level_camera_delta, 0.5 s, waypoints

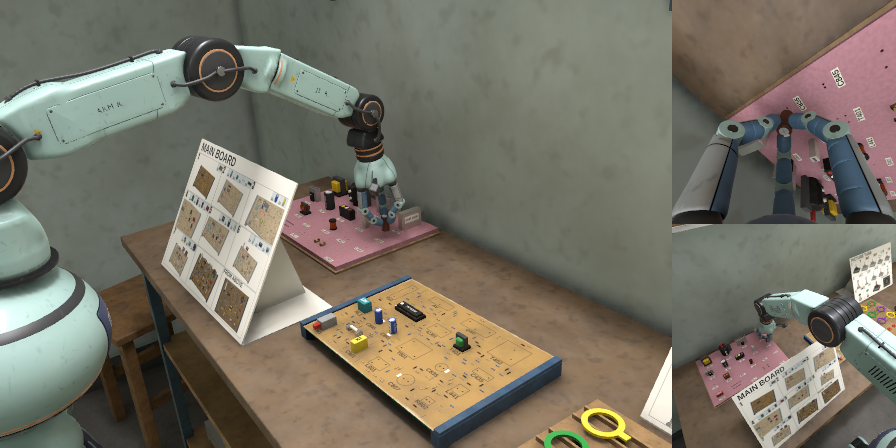R 56 556 1282, 14 99 9, -83 7 55, 13, tips 0 -13 146, 12 7 146, -14 8 146. Base. Camera 626, -4 40 92, 100 9 0

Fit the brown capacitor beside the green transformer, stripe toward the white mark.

R512471386504582513487t500509496i489493494m511493494 B500500500
